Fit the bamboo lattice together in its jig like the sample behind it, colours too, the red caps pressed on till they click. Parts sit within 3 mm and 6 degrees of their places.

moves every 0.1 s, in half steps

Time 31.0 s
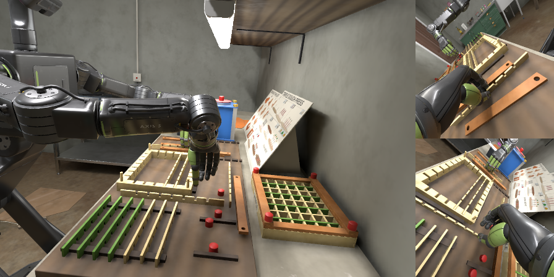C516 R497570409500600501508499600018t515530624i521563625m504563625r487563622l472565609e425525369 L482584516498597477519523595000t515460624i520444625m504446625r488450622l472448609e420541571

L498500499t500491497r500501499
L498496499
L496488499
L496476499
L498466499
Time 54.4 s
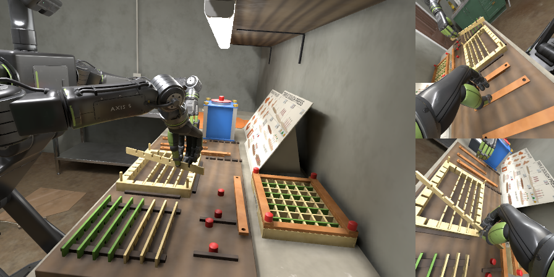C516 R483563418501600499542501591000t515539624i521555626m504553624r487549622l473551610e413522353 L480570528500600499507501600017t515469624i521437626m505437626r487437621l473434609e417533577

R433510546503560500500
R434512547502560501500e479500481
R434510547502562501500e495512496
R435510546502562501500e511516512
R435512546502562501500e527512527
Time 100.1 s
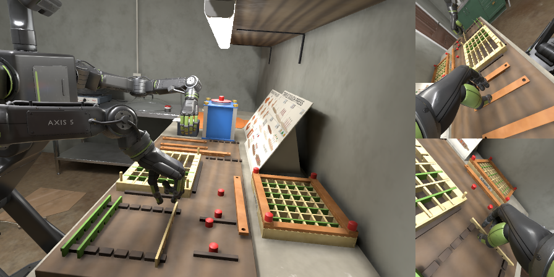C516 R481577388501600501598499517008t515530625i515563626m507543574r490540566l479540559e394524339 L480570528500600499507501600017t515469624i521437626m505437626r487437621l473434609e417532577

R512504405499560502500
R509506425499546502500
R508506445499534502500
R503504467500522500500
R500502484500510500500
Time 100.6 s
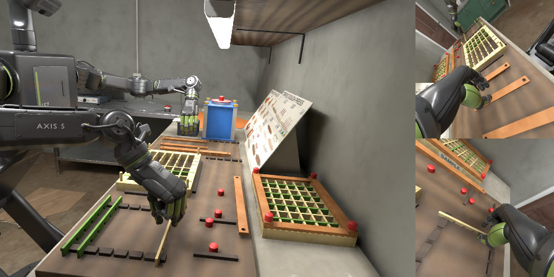C516 R483579373500600501599500484008t515530625i515563626m507543574r490540566l479539560e391524338 L480570528500600499507501600017t515469624i521437626m505437626r487437621l473434609e417532577

R499500494
hold
hold
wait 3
R498496503
hold
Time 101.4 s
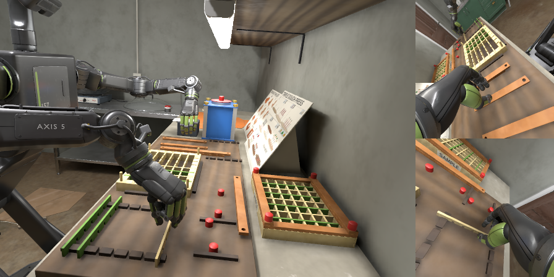C516 R483579372500600501598500483008t515530625i515563626m507543574r490540566l479539560e391524338 L480570528500600499507501600017t515469624i521437626m505437626r487437621l473434609e417532577

hold
hold
R499516502500502500500t500506500i501494500
R498532503
R496526502t499506500i500494500
R497510500t499505500i500494500
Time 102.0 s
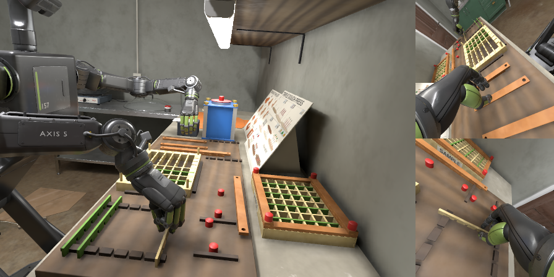C516 R483584373500600501598500482000t515536625i516558626m507543574r490540566l479539560e392526338 L480570528500600499507501600017t515469624i521437626m505437626r487437621l473434609e417532577

R497502500t500505500i501494500
R499500502t500506499i501494499
Rt501504498
Rt501508497i501491496m500500498r500500498l500501498
R497494500t502512496i502487495m500500497r500500497l501500497
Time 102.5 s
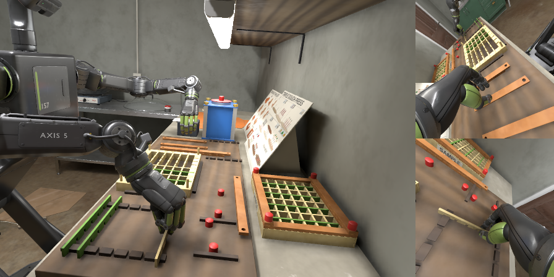C516 R483585373500600501598500482000t515538625i516555626m507543574r490540566l479539560e392527338 L480570528501600499507501600017t515469624i521437626m505437626r487437621l473434609e417532577

R497484500t502512496m500500497r500500497l501501497
R498470499m500500497r500500497l501501497
R497464500m500500497r500500497
R497476500m500500497r500500497l500500498
hold
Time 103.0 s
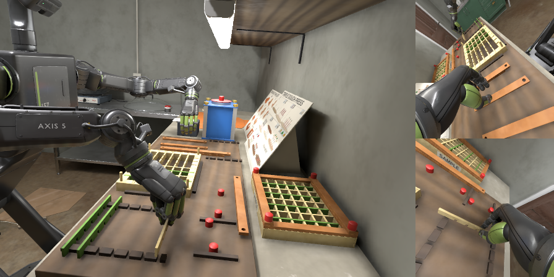C516 R483579373500600501598500482000t515539624i516554626m507543568r490540561l479540555e391525338 L480569528501600499507501600017t515469624i521437626m505437626r487437621l473434609e417532577

R498498499m500500497r500500497l500500498
hold
R498494503m500500497r500501497l500501498
R498480516500492500500
R497466536500484500500e506486502
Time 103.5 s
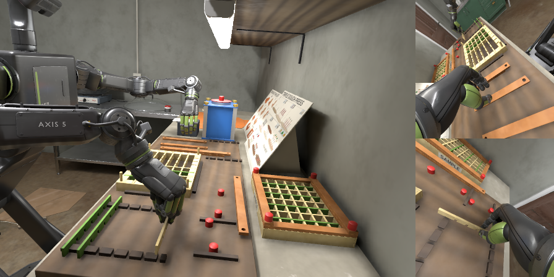C516 R483577374500600501599500484000t515539624i516554626m507544565r491541557l479541552e392524338 L480570528500600499507501600017t515469624i521437626m505437626r487437621l473434609e417532577

R494466565500470497500m500501498r499501499l500501499e513484506
R490470592500458497500
R488478608500450500500
R489478617500446500500r500502499
R488484618500446500500
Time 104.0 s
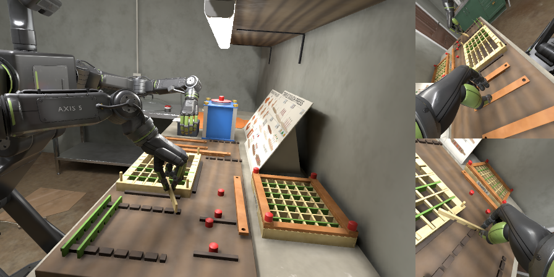C516 R481570399501600500597499524000t515539624i516554626m507545563r490542556l478542551e399522341 L480570528500600499507501600017t515469624i521437626m505437626r487437621l473434609e417532577

R488482618501444498500
R488482618501444498500e551494538
R489486619503446500500
R488496618502446501500
R488508618500444500500
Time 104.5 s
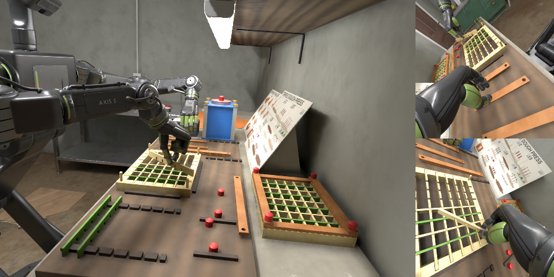C516 R478567432500600501572499570000t515539624i516554626m507545563r490543556l478542551e414522354 L480570528501600499507501600017t515469624i521437626m505437626r487437621l473434609e417532577

R489514617501444498500
R489516614503446500500e553516575
R488518605501450498500
R489516594501456498500
R491514572503466500500
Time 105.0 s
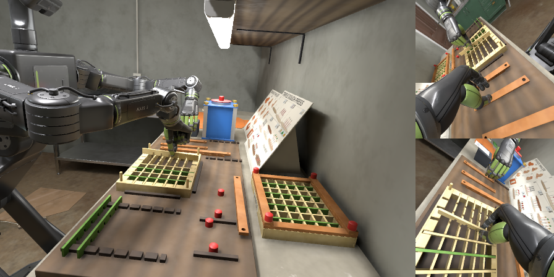C516 R475572463500600502530498595000t515539624i516554626m507545563r490543556l478542551e428527375 L480570528500600499507501600017t515469624i521437626m505437626r487437621l473434609e417532577

R493514551501476498500
R496510527501486498500
R497506510501494498500
R497502500501498498500
hold
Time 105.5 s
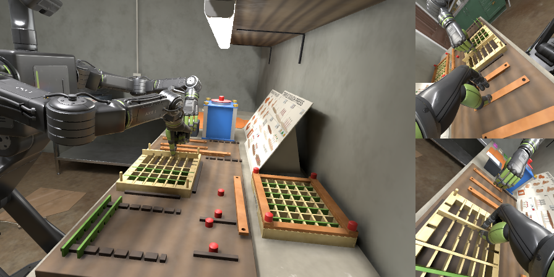C516 R474575471500600503518497598000t515539624i516554626m507545563r490543556l478542551e430530382 L480570528500600499507501600017t515469624i521437626m505437626r487437621l473434609e417532577

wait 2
R498498499
R498500499
R497506500500502497500
R496510502499502494500
R493512502500502497500
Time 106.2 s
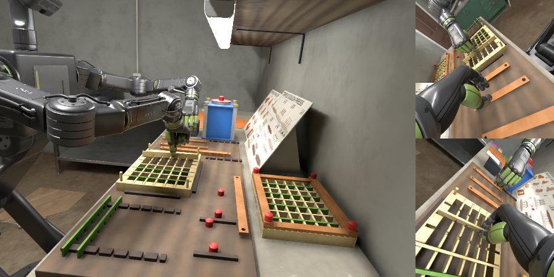C516 R474576471502600503518497598000t515539624i516554626m507545563r490543556l478542551e430531382 L480570528500600499507501600017t515469624i521437626m505437626r487437621l473434609e417532577

R494512501
R497510498500500503500
R499506494501500506500
R499504494501500506500
R500506497
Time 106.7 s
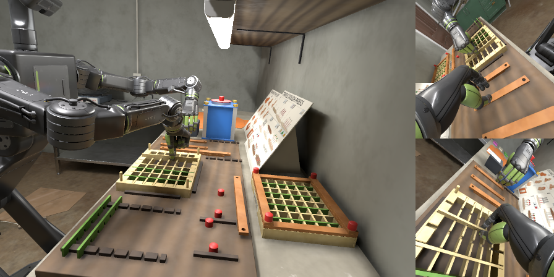C516 R474579471499600503519497598000t515539624i516554626m507545563r490543556l478542551e430532382 L480570528500600499507501600017t515469624i521437626m505437626r487437621l473434609e417532577

R500510500
R497510500
hold
hold
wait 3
R498496496
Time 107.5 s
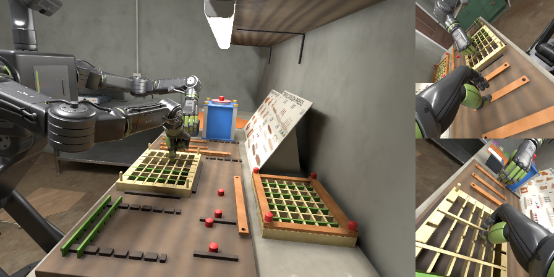C516 R474581471499600503519497598000t515539624i516554626m507545563r490543556l478542551e430534383 L480570528500600499507501600017t515469624i521437626m505437626r487437621l473434609e417532577

hold
hold
hold
R498502499t501506498i501494498
R498504499t500501500i500499500
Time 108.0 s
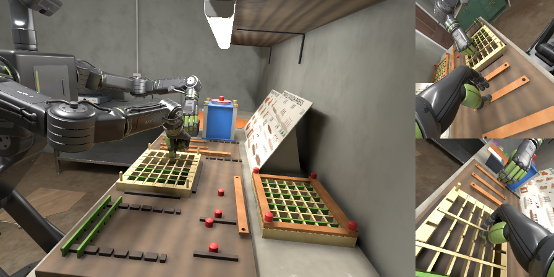C516 R474582471499600503519497598000t515539624i516554626m507545563r490543556l478542551e430534382 L480570528500600499507501600017t515469624i521437626m505437626r487437621l473434609e417532577

R498506499t500498500i500502500
R497500498t500496500i500504500
R497484498t500492500i499509499m500500502r500499502l500499501e503486500
R497468495500502500500t501492500m500497504r500496503l500500503
R492464478500510500500t500496500i499505500m500499507r500499505l500499504
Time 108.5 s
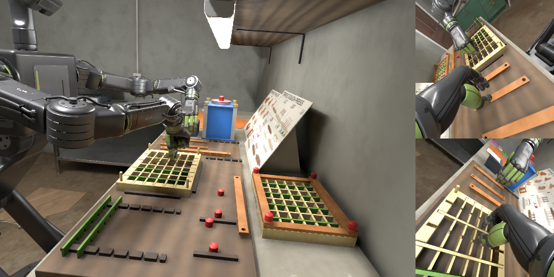C516 R474578470499600503521498598008t515530625i515563625m507543566r490540558l478541553e430532382 L480570528500600499507501600017t515469624i521437626m505437626r487437621l473434609e417532577

R485472458500518500500i499501500m500500504r500499504l501497504
R478484431500532500500t500501500i500499500m500500503r500501505l501498505
R470494407500542500500m500500502
R465496393500548500500r500500503
R465496387500552500500m500500502l500500501e431482407
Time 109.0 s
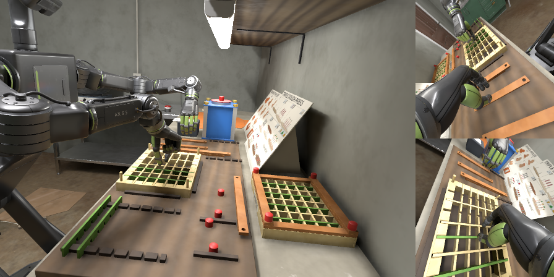C516 R467575447501600503554497584007t515531625i515563626m507543570r490541564l479539559e419528361 L480570528500600499507501600017t515469624i521437626m505437626r487437621l473434609e417532577

R463498386499554502500m499500502r500500502l500500501
R462498388499554502500m499500502r500499501
R463500389499554502500m500500502
R466500386499554502500m500501502
R464500384499554502500
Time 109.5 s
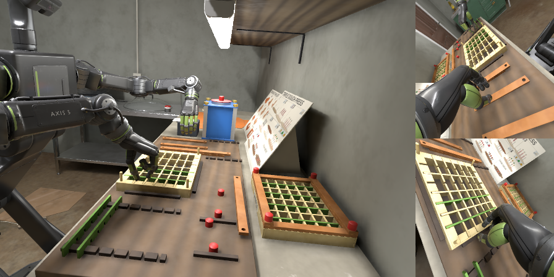C516 R458576416501600502589498546007t515531625i515563626m506543574r490540566l478539560e396526340 L480570528500600499507501600017t515469624i521437626m505437626r487437621l473434609e417532577

R463502386499554502500
R463506386499552502500
R465506390499552502500
R467504397499550502500
R471504408499542502500
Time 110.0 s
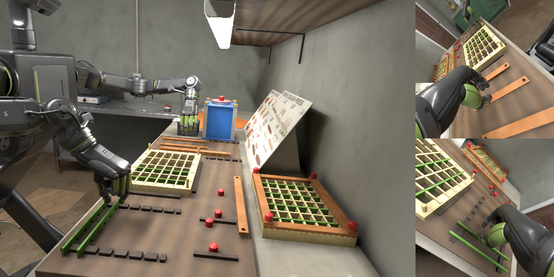C516 R449577386501600501600499499008t515531625i515563626m506544574r490540566l478539560e371522331 L480570528500600499507501600017t515469624i521437626m505437626r487437621l473434609e417532577

R476506427499534502500
R483506448500526500500
R489504468500516500500
R496502486
R498500496
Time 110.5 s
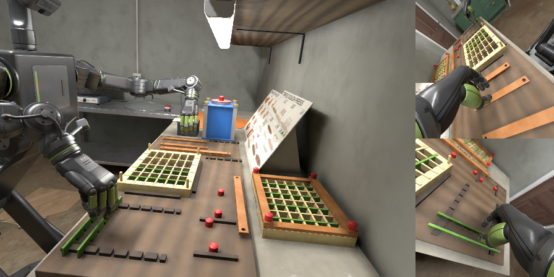C516 R446579375500600501598500482008t515531625i515563626m506544574r490540566l478539560e362520329 L480570528500600499507501600017t515469624i521437626m505437626r487437621l473434609e417532577

hold
R497498500
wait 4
R499498502
R498498503
hold
R499498502
hold
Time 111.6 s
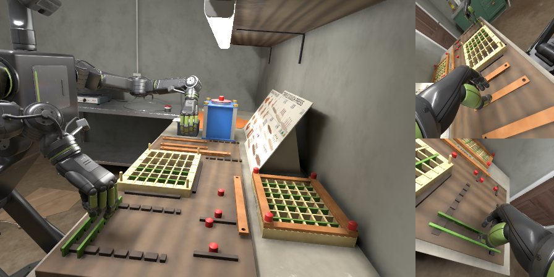C516 R446579375500600501598500483008t515531625i515563626m506544574r490540566l478539560e362520329 L480570528500600499507501600017t515469624i521437626m505437626r487437621l473434609e417532577

hold
R498518499500502500500t500505500i500495500
R497534498
R496528499t500505500i501494500
R497512500t500505500i501494500
